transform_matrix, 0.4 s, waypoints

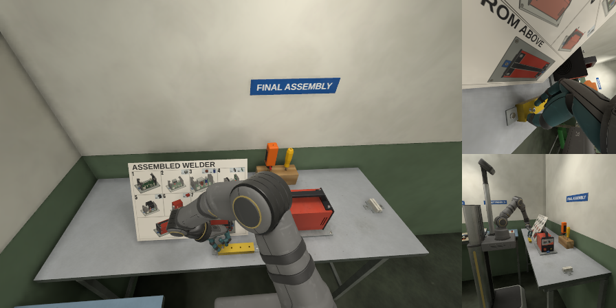R 336 163 34, -30 -17 -94, 50 -87 0, 10, tips 12 24 104, 13 55 106, 5 37 62. Base. Camera 25 154 716, 77 -5 -64, -7 -100 0
matrix: 0.813 0.499 -0.300 0.336 0.469 -0.867 -0.169 0.163 -0.344 -0.003 -0.939 0.034; gripper: 0.010; thumb: 0.012 0.024 0.104; index: 0.013 0.055 0.106; middle: 0.005 0.037 0.062
base: 0.000 0.000 0.000

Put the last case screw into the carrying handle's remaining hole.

matrix: 0.813 0.499 -0.300 0.336 0.470 -0.866 -0.169 0.163 -0.344 -0.003 -0.939 0.034; gripper: 0.002; thumb: 0.013 0.028 0.104; index: 0.014 0.049 0.106
